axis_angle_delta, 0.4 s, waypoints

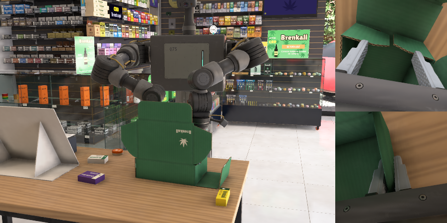R 546 -106 35, 49 -9 -87, -19 -98 0, 11. L 574 115 83, 0 0 -100, 99 -12 0, 74. Base. Camera 1849 253 494, -96 -19 -18, -20 98 -1

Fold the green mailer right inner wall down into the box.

right position: 0.3 -0.2 -1.3; rotation: -0.32 -0.61 0.73 0.5; gripper: 0.9
left position: 0.0 0.1 -1.3; rotation: -0.05 0.99 -0.16 0.3; gripper: 7.3
base: 0.0 0.0 0.0
